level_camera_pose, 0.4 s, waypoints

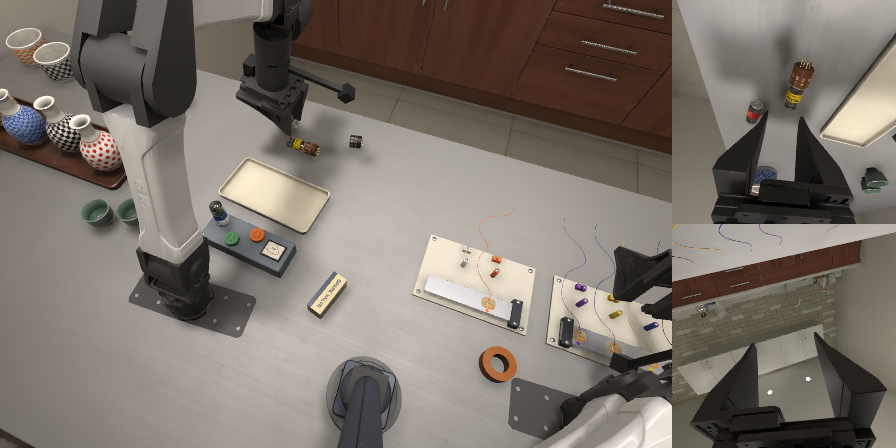R 416 461 221, 13 13 98, -99 -2 14, 75. L -83 539 548, -15 98 11, -40 4 -91, 40. Camera 1446, 0 86 51, 100 0 0
R604615305513513598401498514075 L479635387485598511460504409040

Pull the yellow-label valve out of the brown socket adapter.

L478643383484598509459502409037
